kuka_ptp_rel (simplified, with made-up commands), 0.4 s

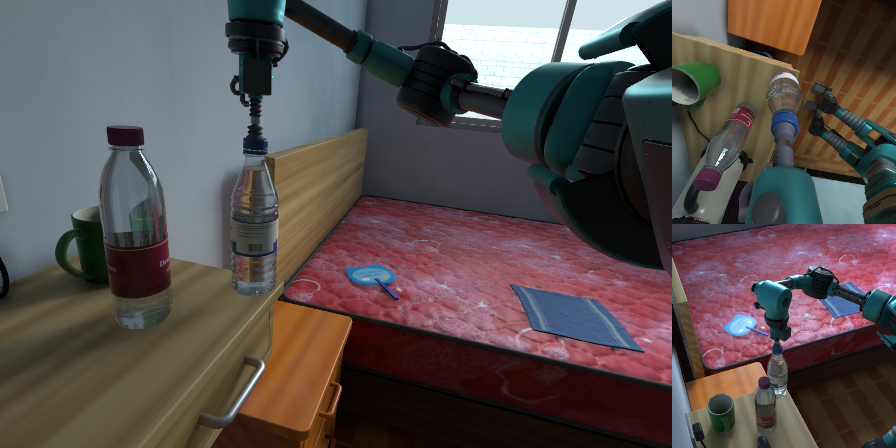R joints 127 58 -76 87 -87 111 90, 456 -277 1016, 0 0 -100, -87 -49 0, 0. Torso joints 367. Camera 238 150 1074, 22 -92 -33, -96 -26 9

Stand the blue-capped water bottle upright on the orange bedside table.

PTP_REL {A1 8.01, A2 -0.10, A3 -5.54, A4 -3.64, A5 2.96, A6 1.78, A7 -2.81}
